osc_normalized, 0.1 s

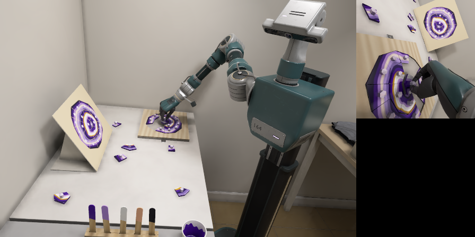R 88 -624 847, 0 -31 -95, 100 0 0, 1, tips 15 35 124, 16 58 125, 7 44 66, -10 42 58, -22 41 53. Base. Camera 805 391 1512, -55 -69 -47, -81 58 10

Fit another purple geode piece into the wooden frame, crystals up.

[0.000, -0.001, -0.006, -0.012, 0.000, -0.027, 1.00, 0.000, 0.000, 0.000, 0.000, 0.000, 0.000, 0.000, 0.000, 0.000, 0.000, 0.000, 0.000, 0.000, 0.000, 0.000, 0.000, 0.000, 0.000]
